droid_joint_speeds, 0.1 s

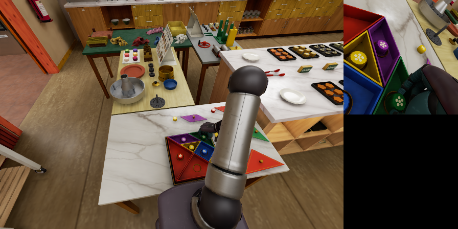R joints 26 52 -10 108 -102 -45 32, 455 -136 42, 0 0 -100, 69 72 0, 16, tips 15 25 124, 15 68 125, 6 43 68, -10 41 60, -21 40 55. Torso joints 724. Base. Camera 19 140 825, 64 -10 -76, -16 -99 0

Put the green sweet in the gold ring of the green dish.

[0.00, 0.00, 0.00, 0.00, 0.00, 0.00, 0.00, 0.82, 0.000, -0.021, 0.000, 0.001, 0.021, 0.000, 0.000, 0.000, 0.000, 0.000, 0.000, 0.000, 0.000, 0.000, 0.000, 0.000, 0.000, 0.000, 0.00]
